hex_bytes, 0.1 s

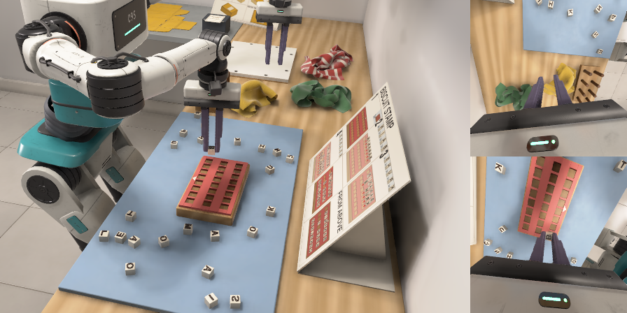R -28 570 914, 1 100 -1, -100 1 5, 17. L 144 463 1256, 0 100 0, -100 0 -4, 27. Base. Camera 664, 3 55 84, 100 -5 0

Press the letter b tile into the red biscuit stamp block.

7F58228067F3805878FFF800800800800800800C9A800800800
